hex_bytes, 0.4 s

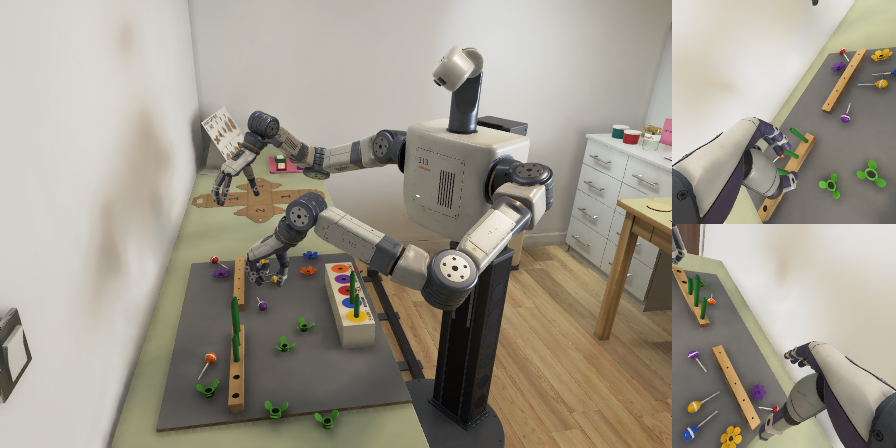R -280 526 1362, 0 100 0, -78 0 -62, 96, tips 15 -12 123, 21 106 124, 4 106 125, -13 107 122, -28 104 102. L -150 598 1010, 1 100 0, 95 -1 -31, 31, tips 15 -23 124, 23 -69 125, 6 -70 125, -10 -40 66, -21 -39 59. Base. Camera 806, 0 41 91, 100 -1 0

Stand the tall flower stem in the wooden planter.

8008008008008008000008008008008008008008008008008008008008008008006534F18A58028135E9AC8800800800800800800800800800800800800800800800800800800
